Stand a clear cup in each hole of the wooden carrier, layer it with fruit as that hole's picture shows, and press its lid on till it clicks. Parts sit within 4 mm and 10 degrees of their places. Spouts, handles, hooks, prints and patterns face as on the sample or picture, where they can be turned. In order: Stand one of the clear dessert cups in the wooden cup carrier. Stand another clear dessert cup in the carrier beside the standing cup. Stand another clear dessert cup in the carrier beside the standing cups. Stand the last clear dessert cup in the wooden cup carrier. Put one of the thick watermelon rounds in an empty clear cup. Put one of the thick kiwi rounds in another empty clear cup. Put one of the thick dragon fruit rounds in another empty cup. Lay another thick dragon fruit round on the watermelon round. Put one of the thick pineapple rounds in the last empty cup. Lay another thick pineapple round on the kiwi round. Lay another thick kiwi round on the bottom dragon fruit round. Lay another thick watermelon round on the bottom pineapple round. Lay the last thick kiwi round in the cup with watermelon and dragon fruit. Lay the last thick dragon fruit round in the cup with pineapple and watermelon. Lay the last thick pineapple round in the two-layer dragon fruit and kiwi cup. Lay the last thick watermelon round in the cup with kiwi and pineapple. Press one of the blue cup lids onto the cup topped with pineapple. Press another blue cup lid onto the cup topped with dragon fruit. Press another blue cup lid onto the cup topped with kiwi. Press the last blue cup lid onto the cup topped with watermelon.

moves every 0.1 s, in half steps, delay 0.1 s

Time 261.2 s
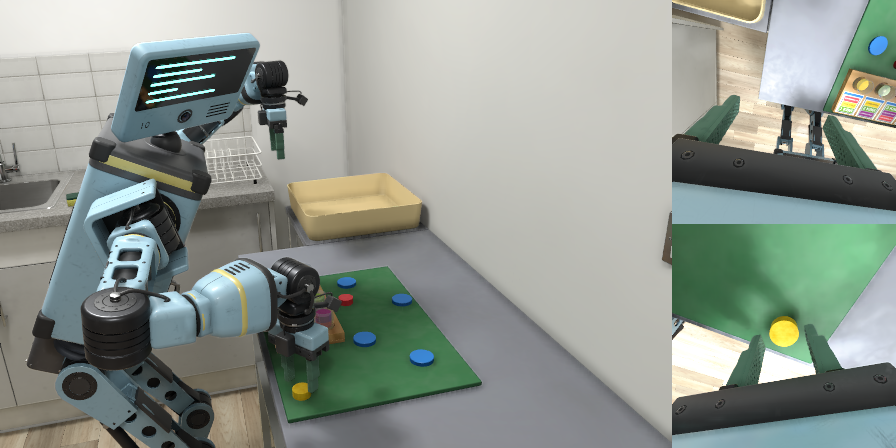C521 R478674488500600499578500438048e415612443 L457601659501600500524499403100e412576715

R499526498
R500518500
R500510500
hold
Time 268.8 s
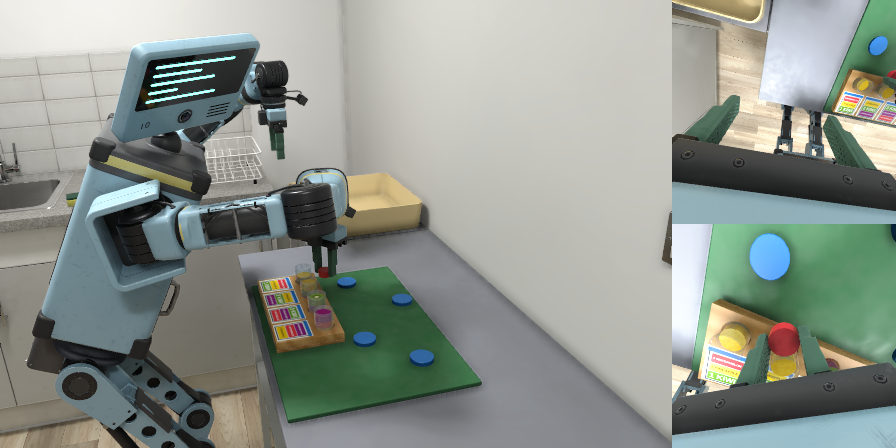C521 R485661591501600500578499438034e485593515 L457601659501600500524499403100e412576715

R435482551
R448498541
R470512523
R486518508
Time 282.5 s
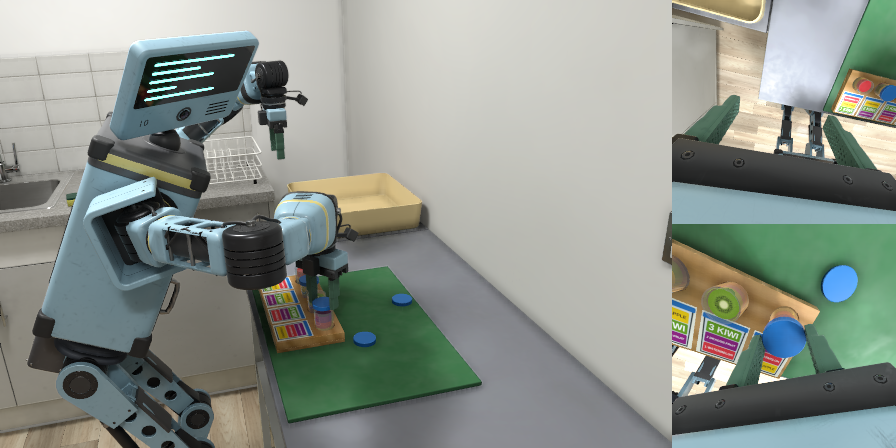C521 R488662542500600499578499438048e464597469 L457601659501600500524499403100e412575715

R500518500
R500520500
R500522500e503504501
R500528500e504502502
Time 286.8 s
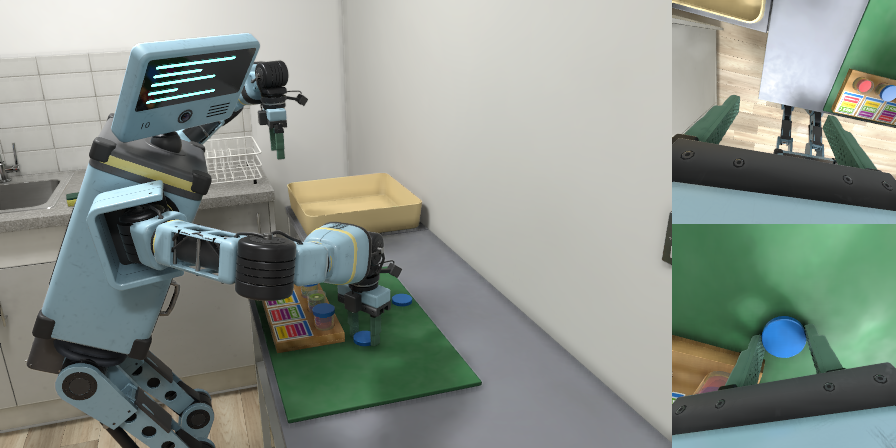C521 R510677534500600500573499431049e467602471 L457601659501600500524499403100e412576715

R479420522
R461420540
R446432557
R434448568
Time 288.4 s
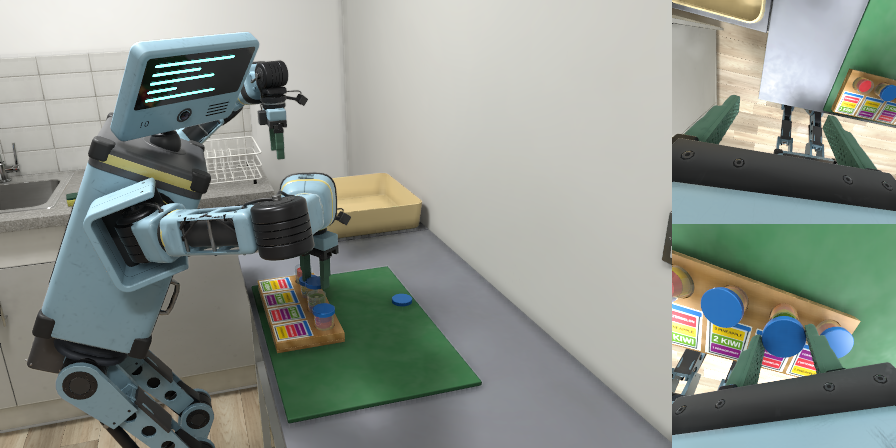C521 R484658561500600500572500431049e475592485 L457601659501600500524499403100e412576715

R500526500
R500520500
R500518500
R500520500
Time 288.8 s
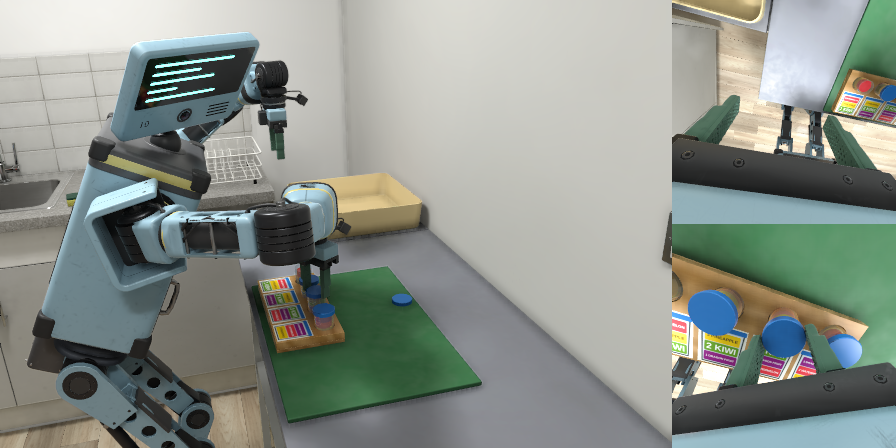C521 R483663561500600500572500431049e475595485 L457601659501600500524499403100e412576715

R500524500
R500526500
R500532500
R499534498e503506505
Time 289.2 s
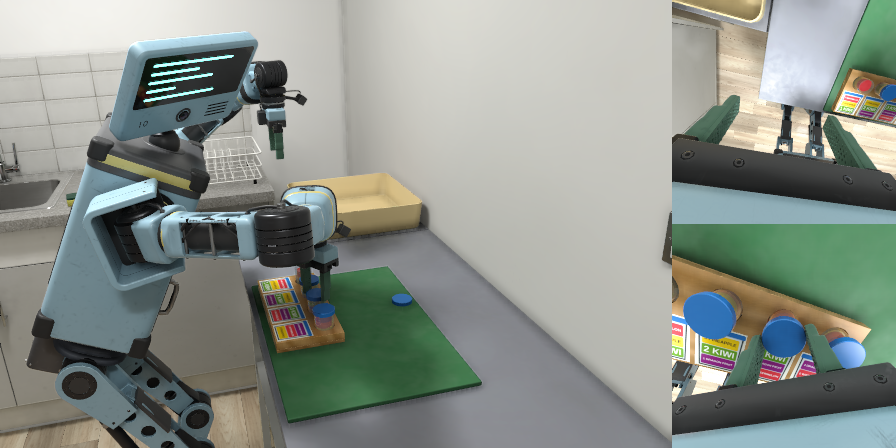C521 R483664561501600500572499431049e476596485 L457601659501600500524499403100e412576715

Re503506505
hold
R499532498
R499530498
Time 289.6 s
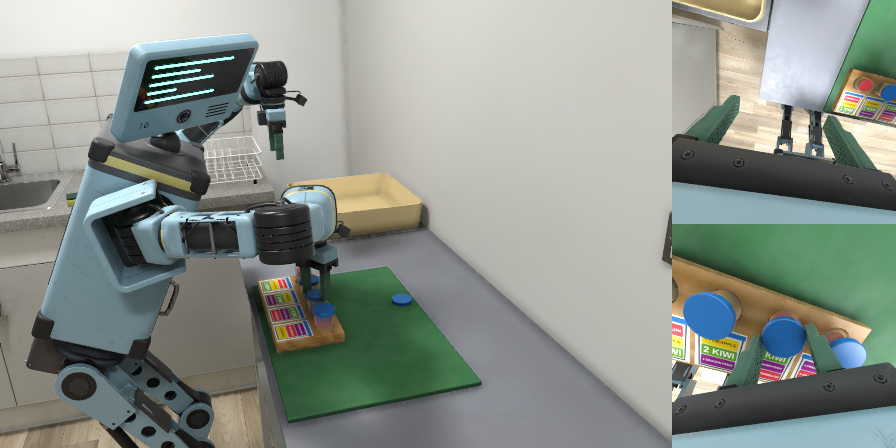C521 R483665561501600500572499431049e476595485 L457602659501600500524499403100e412576715

R499516498
R499504498499500503513
R500502500
R500500500
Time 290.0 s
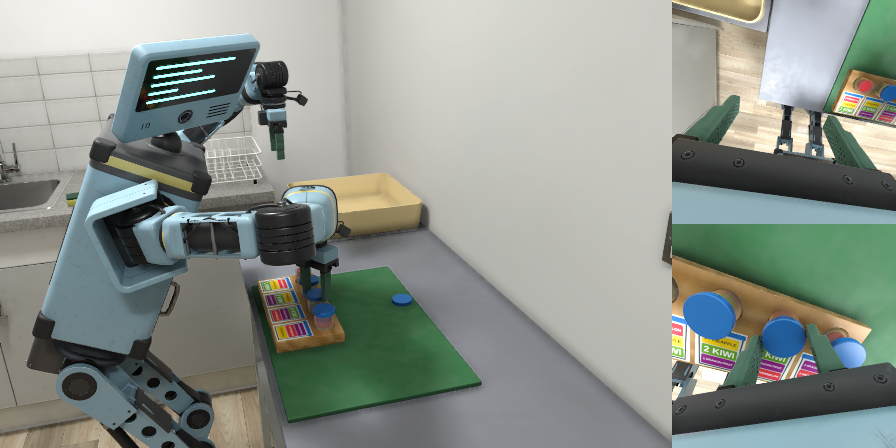C521 R484665561500600500572500431062e476595485 L457602659501600500524499403100e412576715

R498498501
R498496501
R503486501
R511474503
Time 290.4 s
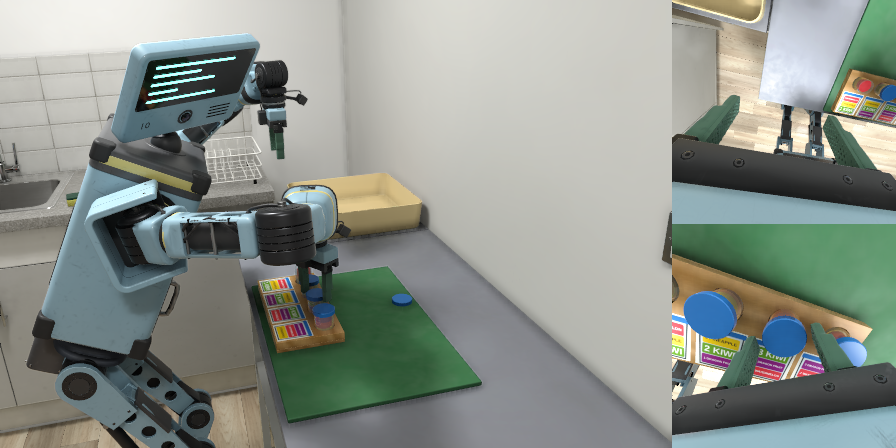C521 R484663561500600500572500431062e476594485 L457601659501600500524499403100e412576715

R538474512
R565484521
R585504528e519500540
R594520532
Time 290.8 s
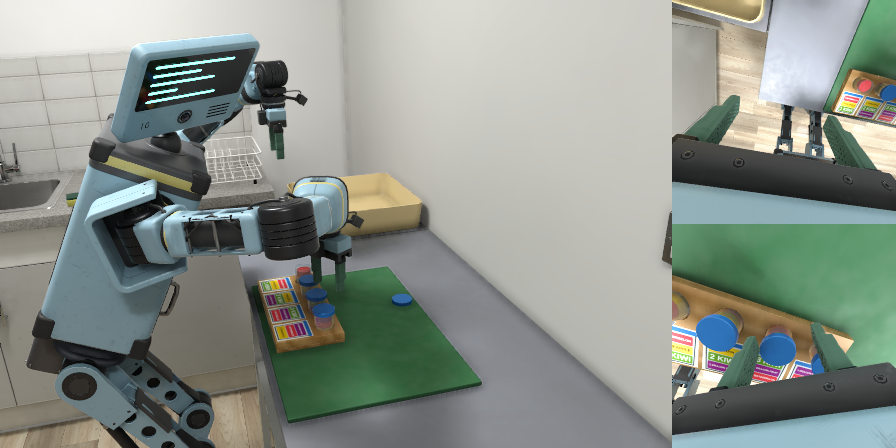C521 R496660565500600500572500431062e478593491 L457601659501600500524500403100e412576715

R596530531
R596534531
R596534531e522522564
R596534531e520522567
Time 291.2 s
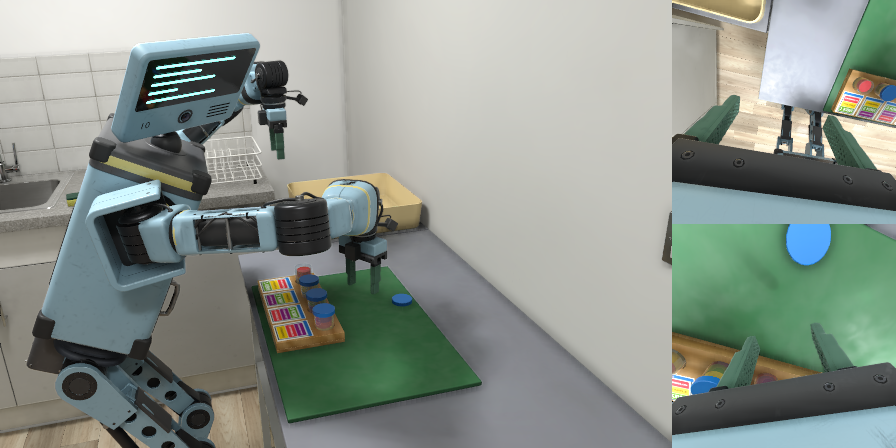C521 R516667571499600499572500431062e483598503 L457601659501600500524500403100e412576715

R593534530e518526571
R584534526
R562526521
R535522511
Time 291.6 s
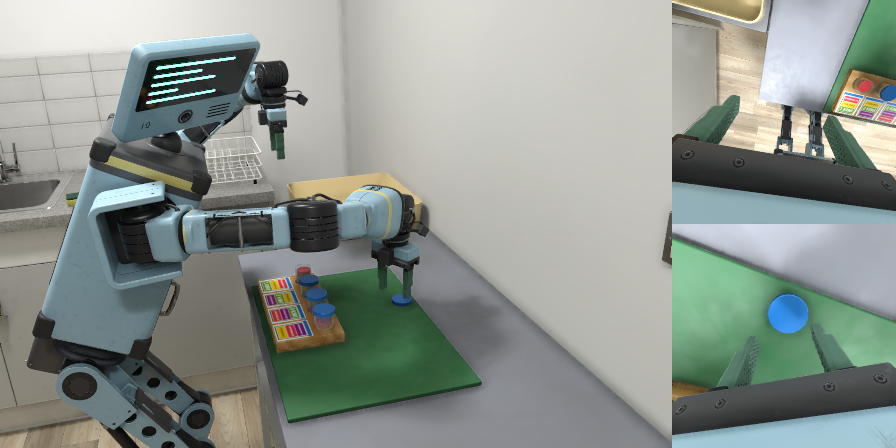C521 R533673577499600499572500431062e486604517 L457601659501600500524499403100e412576715

R515514505
hold
hold
hold
R502510499
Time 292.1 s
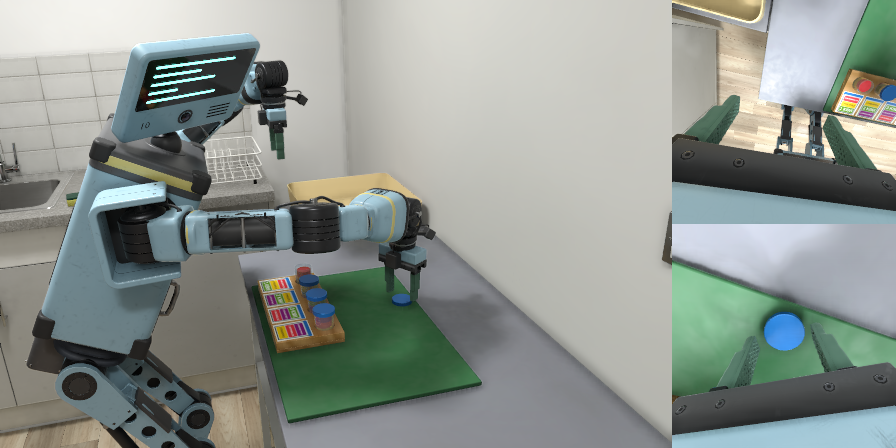C521 R535675577500600499572500431062e487605519 L457601659501600500524499403100e412576715

R502518499
R500520500
R500514500
hold
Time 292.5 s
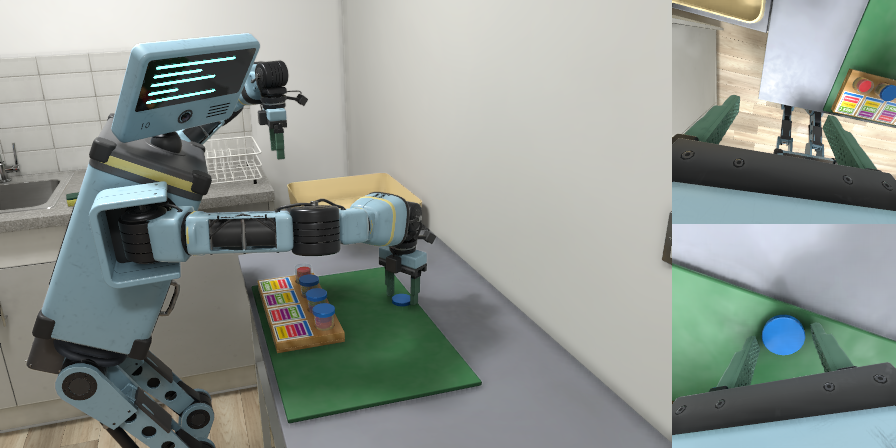C521 R535678577500600499572500431062e487607520 L457601659501600500524499403100e412576715

hold
R500500500500500500482
hold
hold
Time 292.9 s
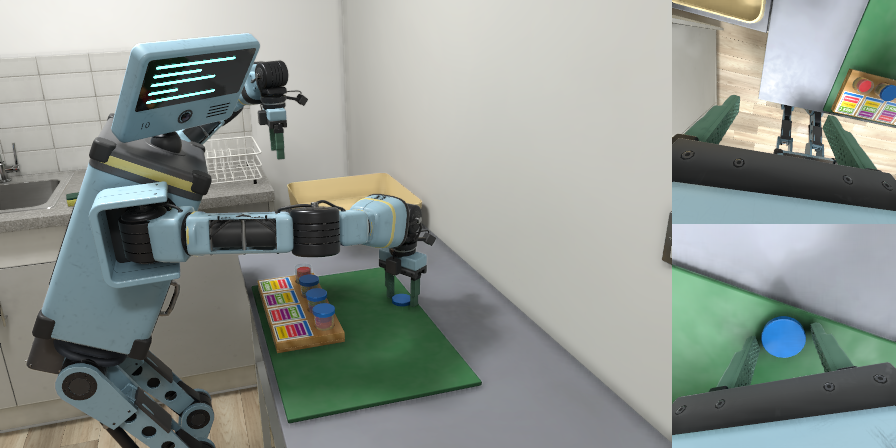C521 R535679577500600499572500431050e487607520 L457601659501600500524499403100e412576715

hold
R498498501
R492490502500500500493
R483478506500500500504
R458468516
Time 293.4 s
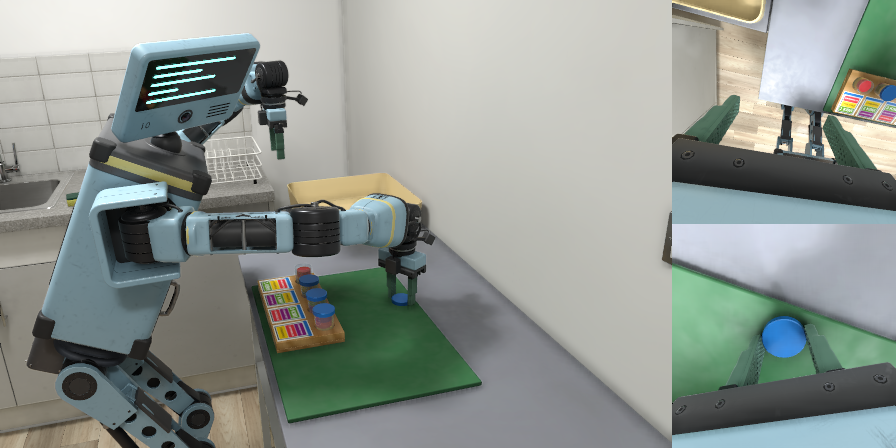C521 R534677578500600499572500431049e487606518 L457602659501600500524499403100e412576715

R433460525e495466477
R417458529e495462480
R411458531e495462489
R409460532
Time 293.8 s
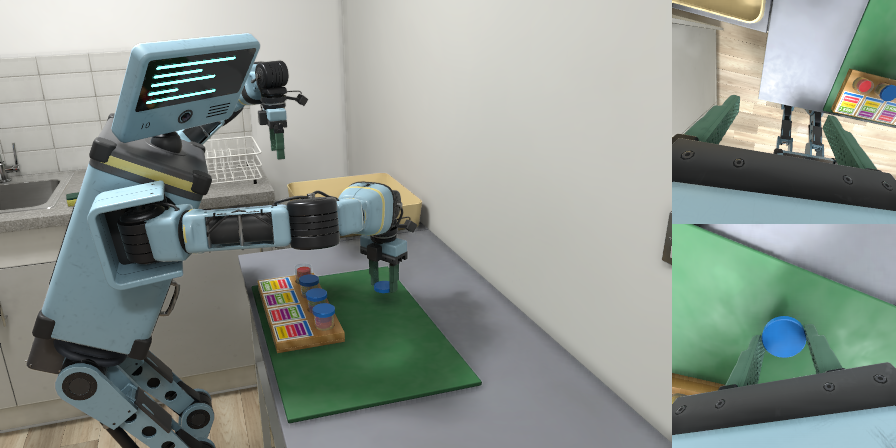C521 R520669583501600500572499431049e486598515 L457601659501600500524499403100e412576715

R408462533
R408462533
R409464532500500500500
R408466533e497472518
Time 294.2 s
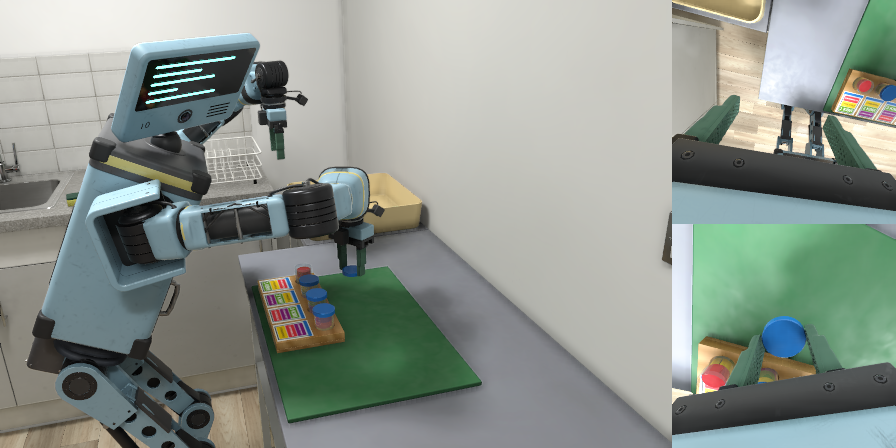C521 R500661590500600500572499431049e485593515 L457602659501600500524499403100e412576715

R409472535e497470525
R410478534e499474529
R416484530
R438494521
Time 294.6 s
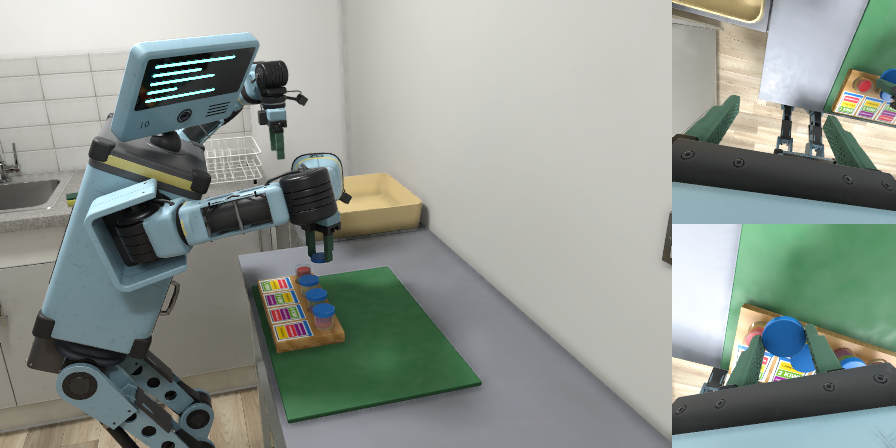C521 R481655597501600500572499431049e484587522 L457602659501600500524499403100e412576715

R463506513
R484510505
hold
hold
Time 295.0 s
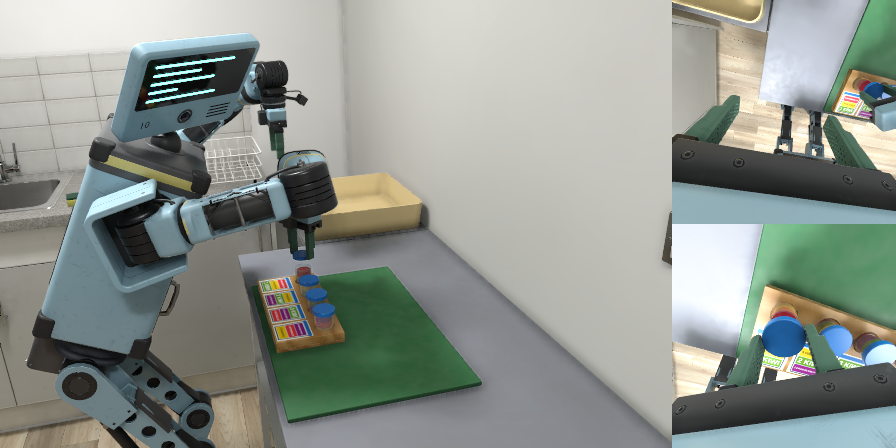C521 R474656600500600500572499431049e485588524 L457601659501600500524499403100e412576715

hold
R501514502
R501528502
R501532502
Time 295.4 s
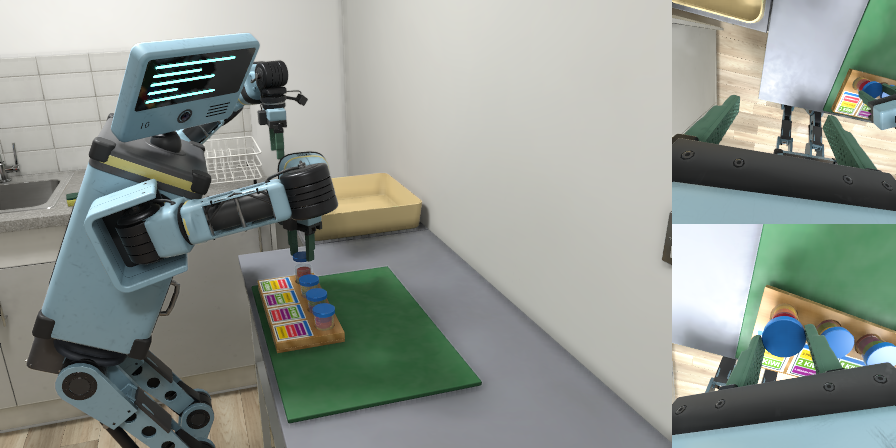C521 R474659600500600500572500431049e485589525 L457601659501600500524499403100e412576715

R500526500
R500520500
R500518500
R500520500
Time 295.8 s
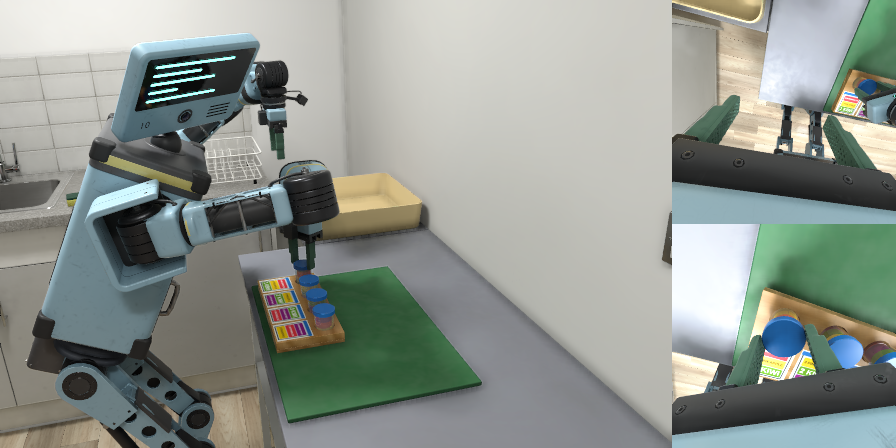C521 R474663600500600500572500431049e486592525 L457601659501600500524499403100e412576715

R500524500
R500528500e502510503
R502534499e502512503
R501536497e502514503
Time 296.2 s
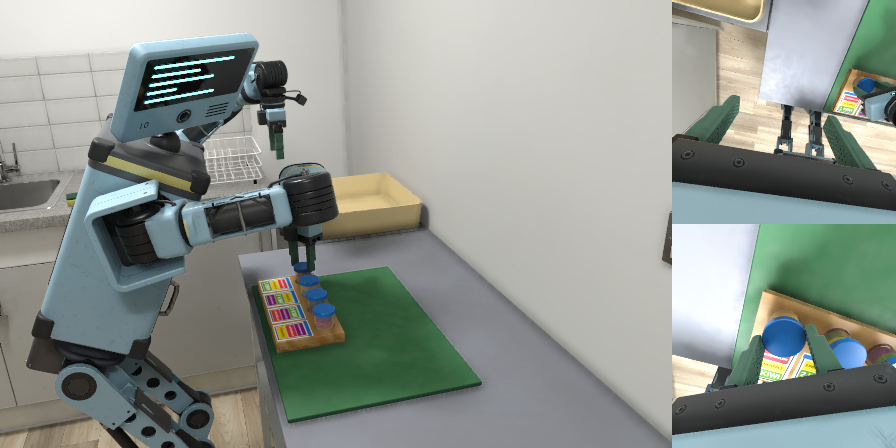C521 R474664600501600500572500431049e486592525 L457601659501600500524500403100e412576715

hold
hold
hold
R500518500
R500504500498500501513
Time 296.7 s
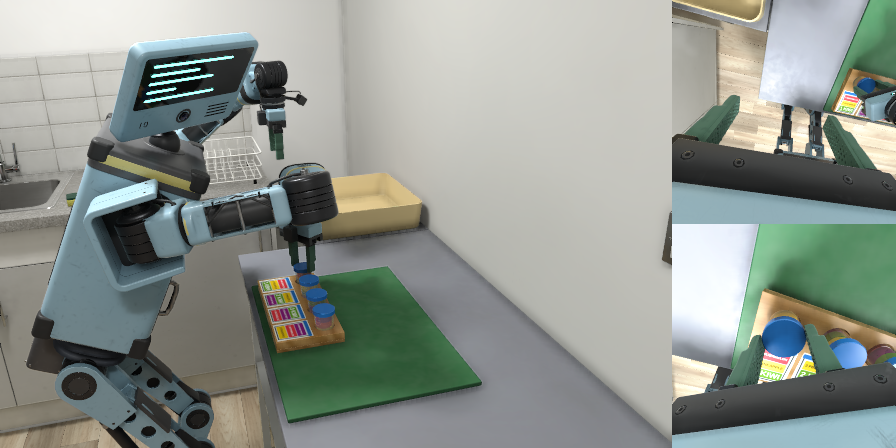C521 R474664600501600500572500431049e485592525 L457602659501600500524499403100e412576715

R500502500
R500500500
hold
R499496498
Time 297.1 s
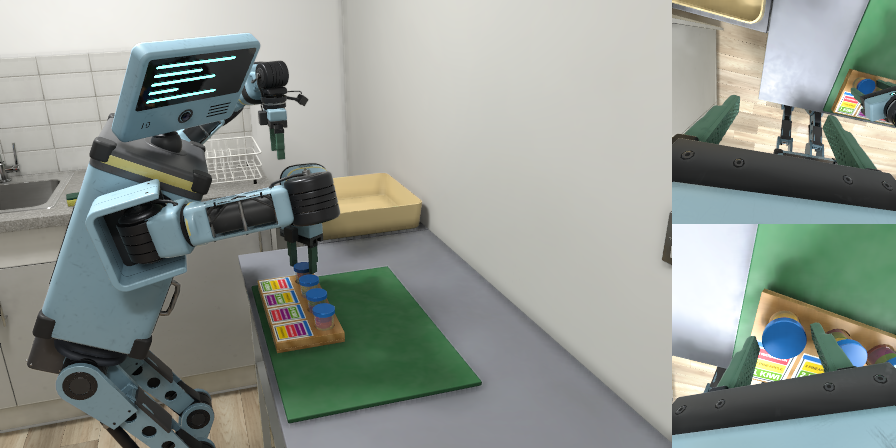C521 R474665600500600500572500431062e486592525 L457601659501600500524499403100e412576715

R497488495
R495474489
R491450477
R485430467500500500538
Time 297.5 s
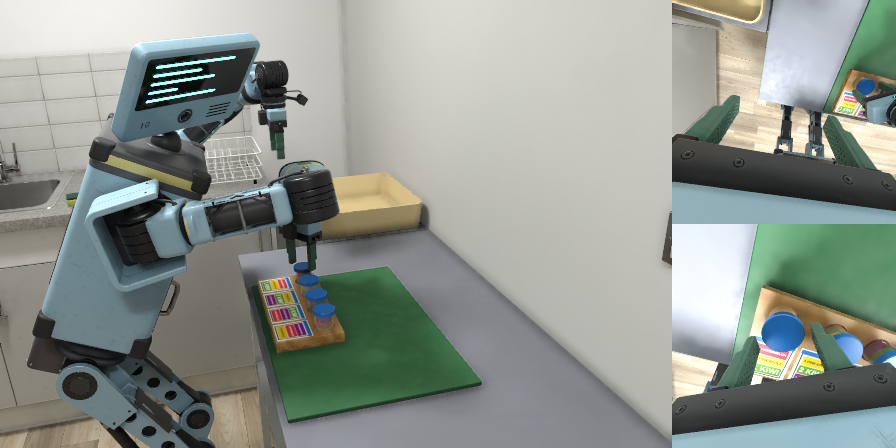C521 R473661598500600500572500431062e485589522 L457601659501600500524499403100e412576715

R482416462e485450456
R483416461e481450458
R484416463e481456460
R484424465e482464462
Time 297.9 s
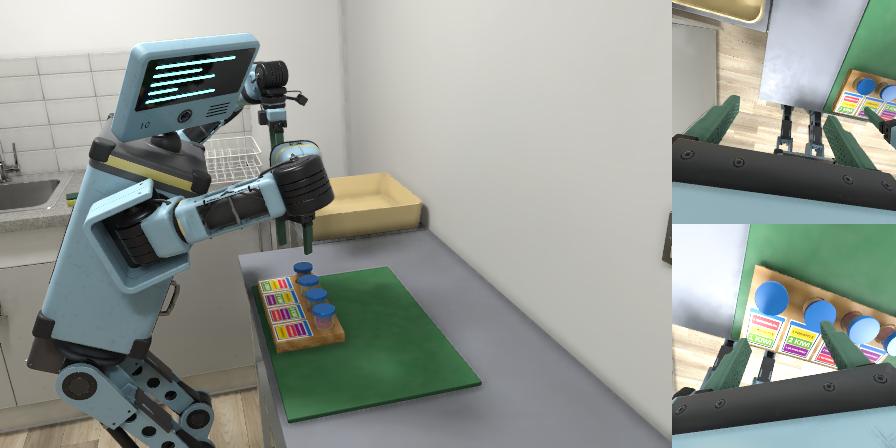C521 R470643590501600500572500431098e481579513 L457601659501600500524499403100e412576715

R487454475
R492484484
hold
hold
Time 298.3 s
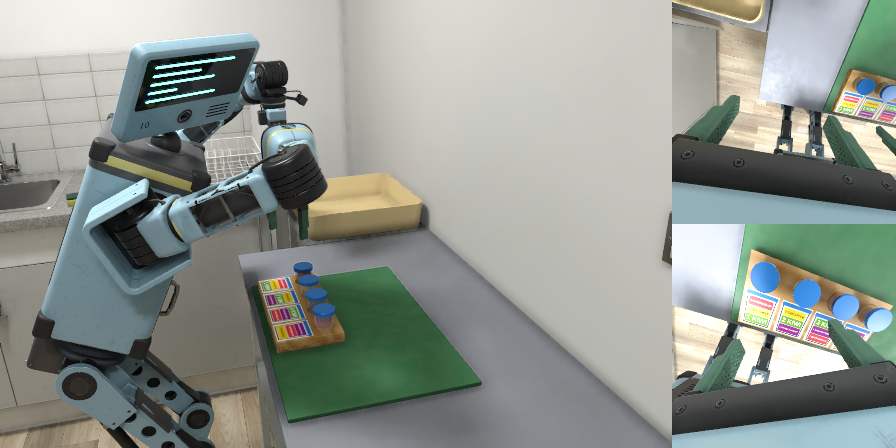C521 R467634585500600500572500431100e479576509 L457601659501600500524499403100e412576715

R500502500
hold
hold
hold
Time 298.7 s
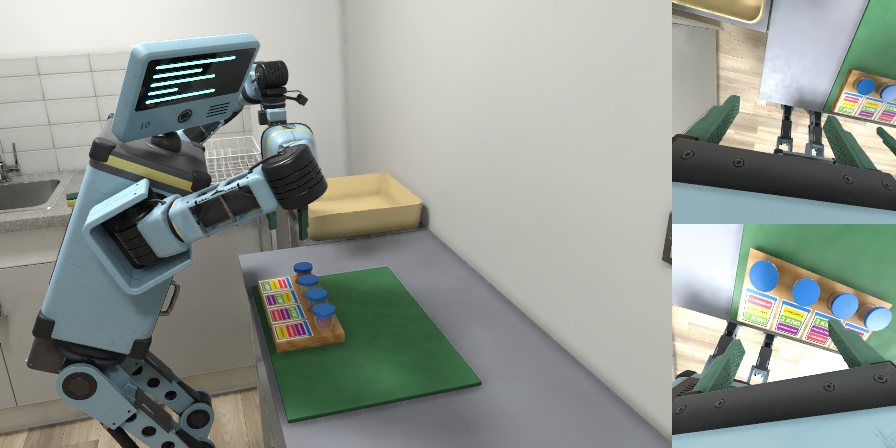C521 R467634585500600500572499431100e479576509 L457601659501600500524499403100e412576715

hold
hold
hold
hold
